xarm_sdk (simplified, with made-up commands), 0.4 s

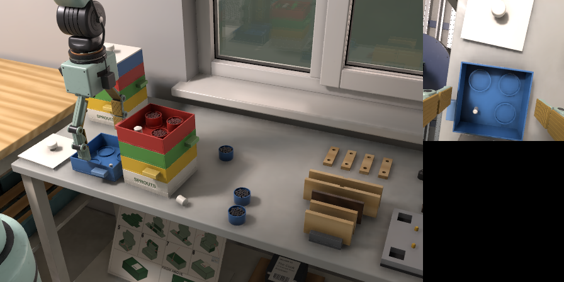R 523 57 74, 0 0 -100, 100 3 0, 150. Base. Camera -321 -714 739, 76 39 -52, 44 -90 -3
arm.set_servo_cartesian([522.7, 57.0, 73.5, 179.9, -0.2, 91.6])
arm.set_gripper_position(725)
base.move(0.0, 0.0, 0.0)

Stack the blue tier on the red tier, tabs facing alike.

arm.set_servo_cartesian([521.9, 56.9, 54.5, 179.9, -0.2, 91.6])
